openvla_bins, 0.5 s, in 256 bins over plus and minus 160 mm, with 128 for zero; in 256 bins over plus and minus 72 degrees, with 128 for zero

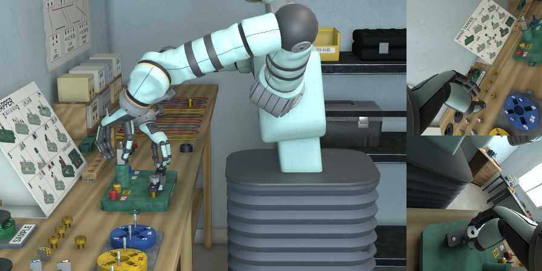R -118 77 1856, 1 96 27, 57 21 -79, 21, tips 13 22 105, 20 55 106, 6 56 105. L -180 40 1419, 1 97 26, 92 9 -38, 19, tips 13 -23 105, 20 -55 105, 5 -55 105. Base. Camera 617, -1 -97 -26

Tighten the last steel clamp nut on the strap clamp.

129 128 128 130 216 151 20 128 129 128 128 128 128 128 128 128 128 128 128 128 128 128 61 128 128 128 128 128 128 128 128 128 128 128 128
